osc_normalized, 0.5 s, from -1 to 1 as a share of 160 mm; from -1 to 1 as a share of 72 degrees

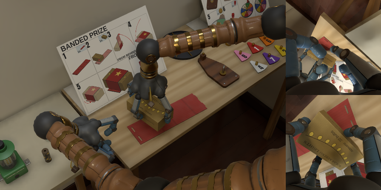R 716 -42 83, -1 0 -100, 100 -3 0, 156, tips 0 -88 180, 50 0 180, -1 87 179, -54 0 180. L 726 176 85, -18 -59 -79, 23 75 -62, 15, tips 0 0 179, 34 0 132, 0 -35 132, -34 0 132. Camera 136 650 1157, 44 -50 -74, -76 -65 -2

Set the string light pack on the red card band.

[-0.114, 0.205, -0.125, -0.001, -0.002, -0.182, -0.44, 0.000, 0.000, 0.000, 0.000, 0.000, 0.000, 0.000, 0.000, 0.000, 0.000, 0.000, 0.000, 0.000, 0.003, 0.000, 0.000, 0.000, 0.000, 0.84, 0.000, 0.000, 0.000, 0.000, 0.000, 0.000, 0.000, 0.000, 0.000, 0.000, 0.000, 0.000]
